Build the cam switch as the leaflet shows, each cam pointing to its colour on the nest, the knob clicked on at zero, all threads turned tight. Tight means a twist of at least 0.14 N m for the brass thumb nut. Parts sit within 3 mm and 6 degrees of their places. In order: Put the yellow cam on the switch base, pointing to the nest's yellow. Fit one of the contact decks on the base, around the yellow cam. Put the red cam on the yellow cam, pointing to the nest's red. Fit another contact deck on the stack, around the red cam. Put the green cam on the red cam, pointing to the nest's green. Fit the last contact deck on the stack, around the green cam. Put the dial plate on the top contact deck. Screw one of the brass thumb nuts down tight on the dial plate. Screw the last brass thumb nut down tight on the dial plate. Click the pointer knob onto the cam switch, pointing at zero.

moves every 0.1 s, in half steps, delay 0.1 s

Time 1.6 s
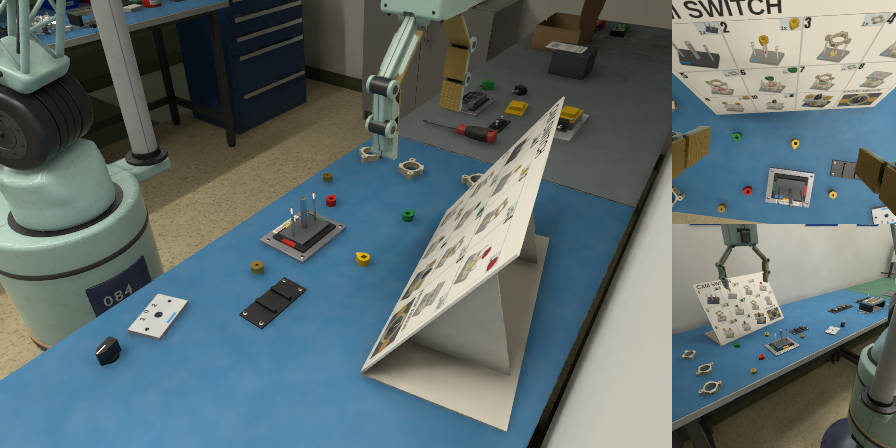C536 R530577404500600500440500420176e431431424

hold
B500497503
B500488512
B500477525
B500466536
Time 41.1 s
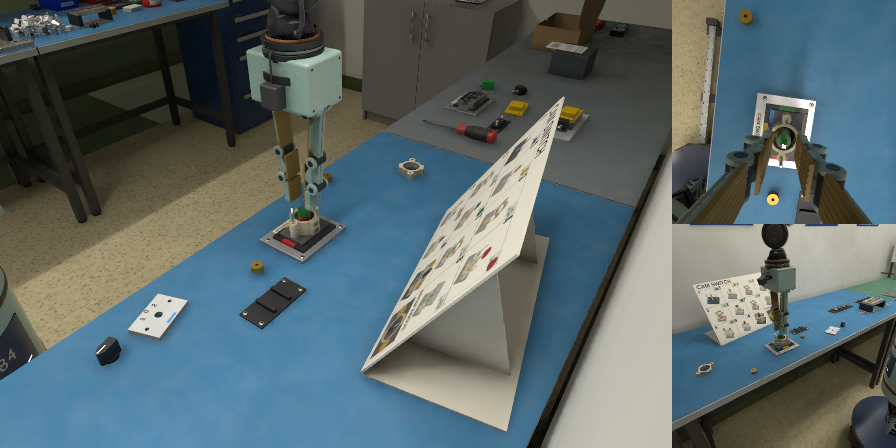C536 R486612425501600501580500440031e408440403

R550480554498488502539
R574508575498484502500
R584518587500482502500
R587530590502480500500
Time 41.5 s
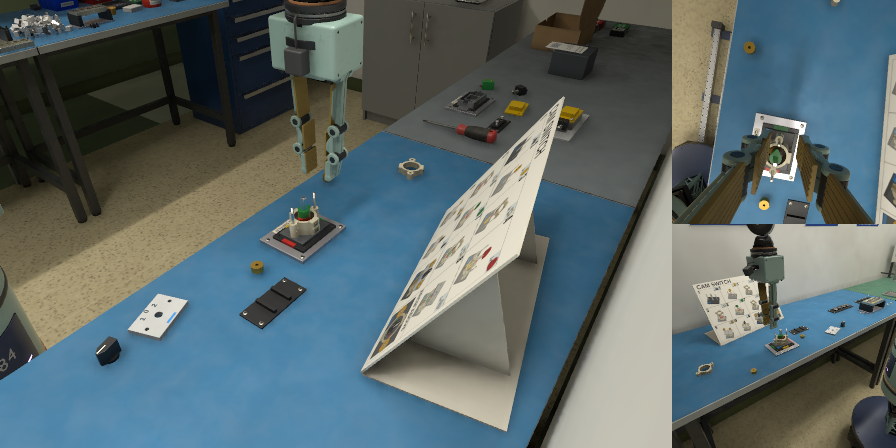C536 R496605435500600499584500446043e411443407

R585536592502480498500
R583538589503480497500
R583542589503480497500
R584544587503482495500
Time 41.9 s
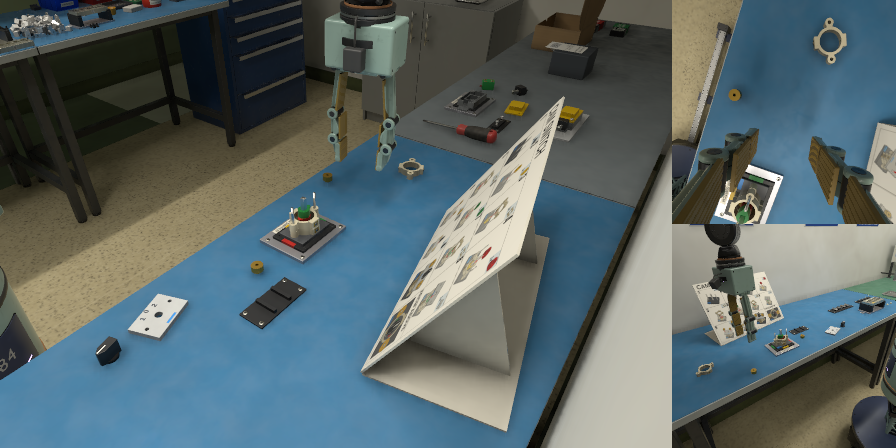C536 R514611455498600499591501460070e428457420

R584544587503482495500
R584542587503480495500
R579540580505482495500
R560532562505486495500
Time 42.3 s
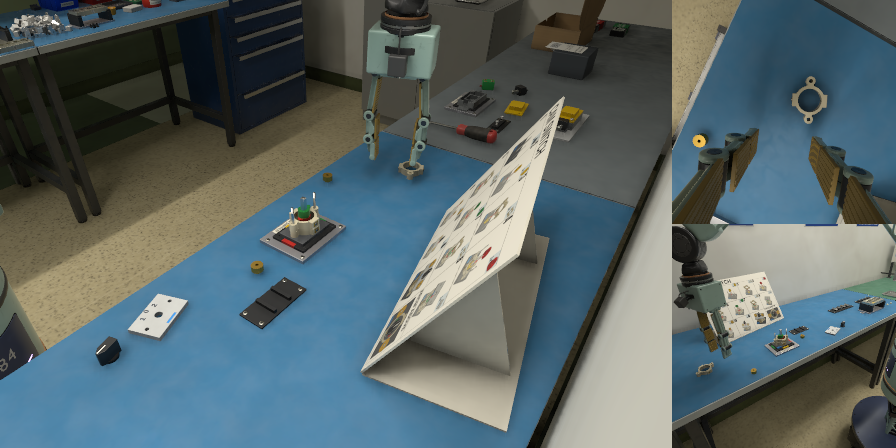C536 R532620473498600498596502473070e443474432

R538522541503492495500
R518508520503496495500
hold
hold
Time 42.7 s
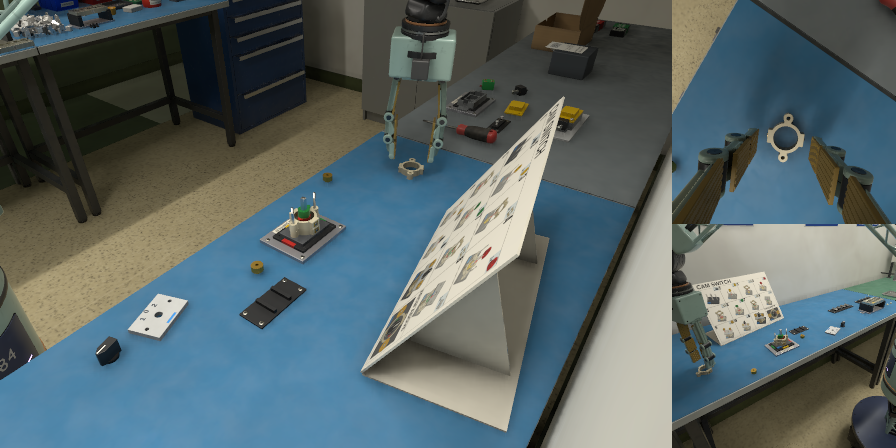C536 R542625483499600499598501480070e449484438

hold
R502520500
R502538500
R500540500
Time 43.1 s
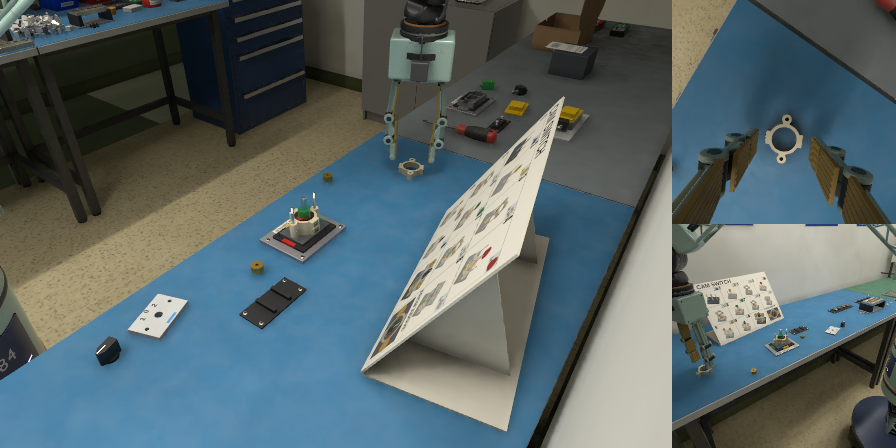C536 R542626483500600500598500480070e449484438

R500526500500500498480
R500512500
hold
hold
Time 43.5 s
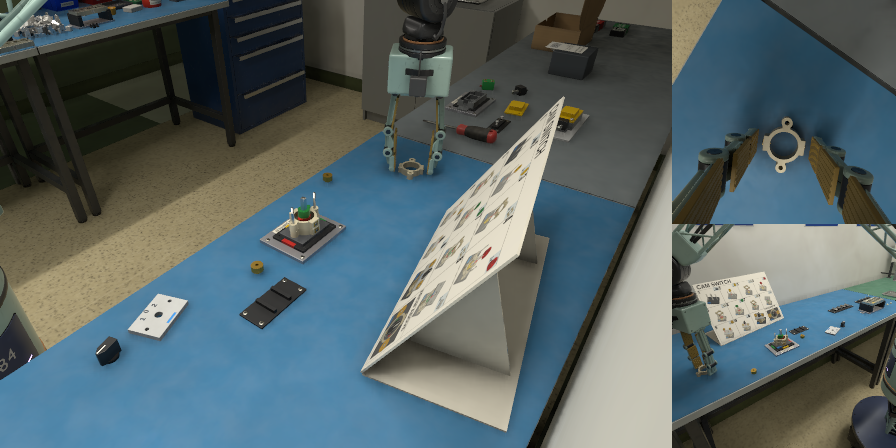C536 R542632483500600500598500480069e451486439

hold
hold
R500498500
R500480500500500500496
R497460495
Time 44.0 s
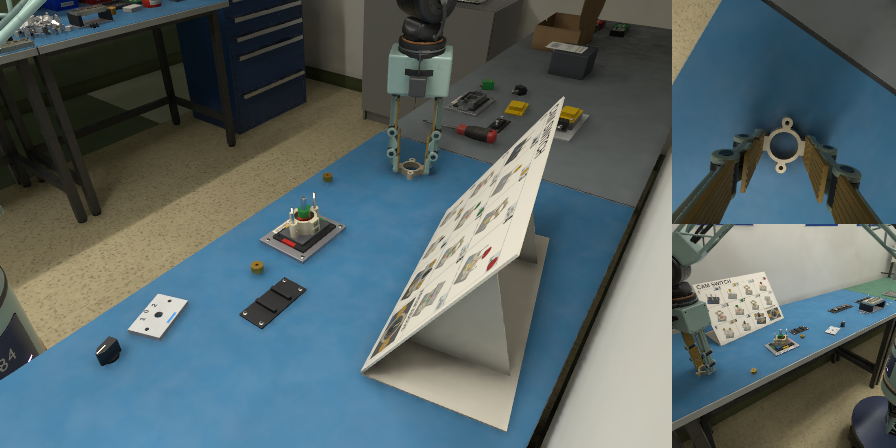C536 R542632483501600500598499480053e451486439

R476446477500506500500
R453446451502512502500
R432452428502516502500
R420460413499518504500
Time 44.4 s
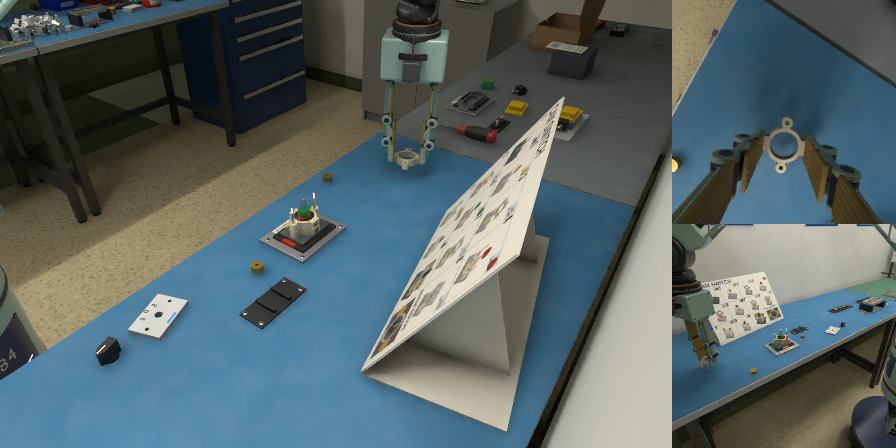C536 R537622478501600500597499476053e444476434

R413466410497518503500
R413464408497520505500
R413466410497520505500
R413468410497520505500
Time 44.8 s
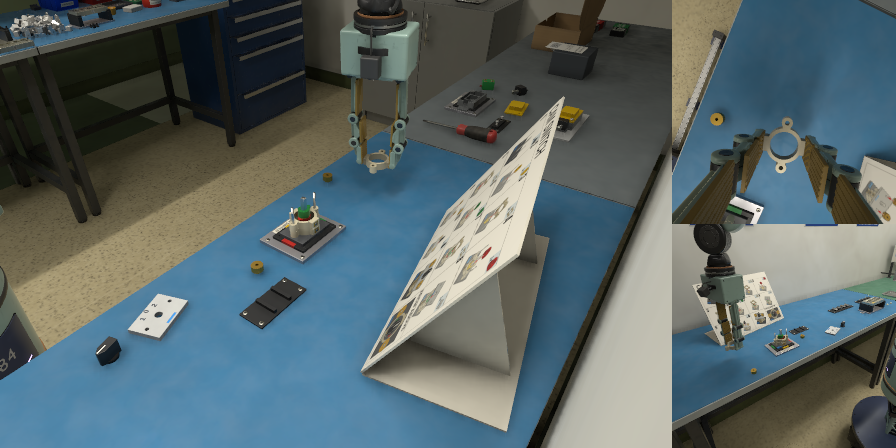C536 R518614458502600502593498462053e429458421

R413474410497520505500
R417482411497518505500
R420492413497518505500
R423500418497518505500
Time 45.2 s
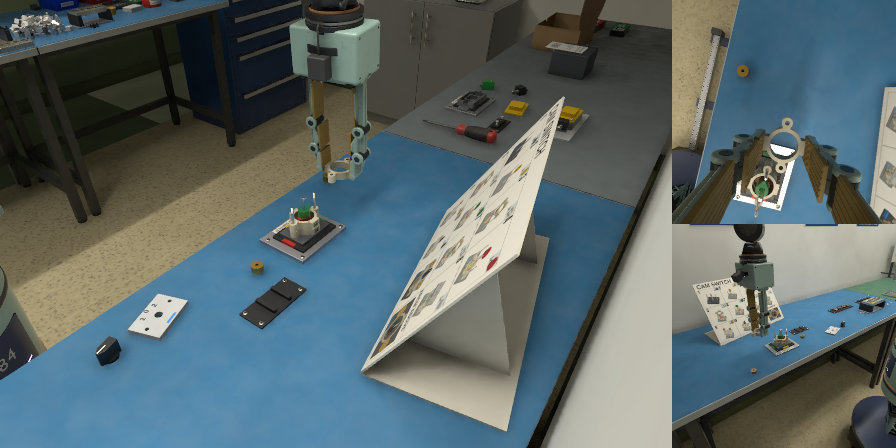C536 R499608439502600502586499449053e414445409

R442504438497514505500
R463506461497508505500
R483506482
R495502495
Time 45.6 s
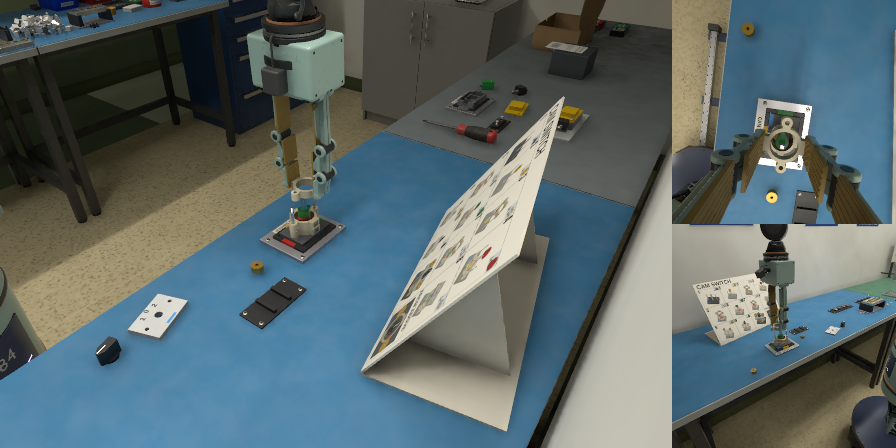C536 R486609425501600502580500440053e406439402

R500500500498500502500
hold
R502502500
R500508500
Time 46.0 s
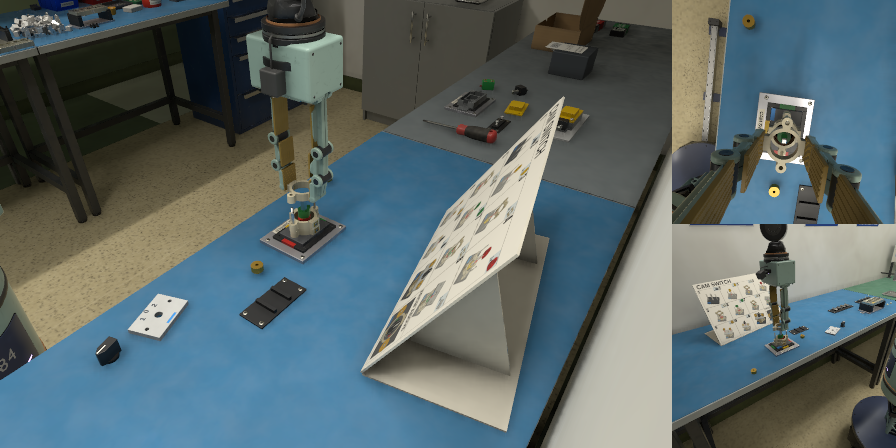C536 R486609424500600500580500440053e407439402

R500514500
R500516500500500498500
R500516498
R498526500
